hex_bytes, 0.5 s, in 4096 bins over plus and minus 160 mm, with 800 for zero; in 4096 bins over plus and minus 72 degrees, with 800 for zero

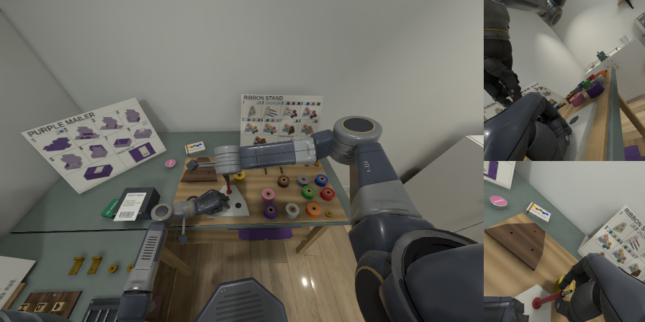R -58 504 390, 1 100 0, -10 0 100, 6, tips 13 31 124, 17 60 125, 7 45 63, -10 43 56, -22 42 50. L -60 611 312, 60 76 26, -69 65 -31, 0, tips 21 -44 80, 17 -48 124, 6 -44 75, -10 -40 66, -23 -38 59. Base. Camera 640, 0 73 68, 100 0 0

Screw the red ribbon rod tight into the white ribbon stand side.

7FA7F18047FE8032CFECB80C7F38007F48128008017F58678047DB8688067E584D800800800800800800FFF8008008007FF80B801800800800800800800800800800800800800
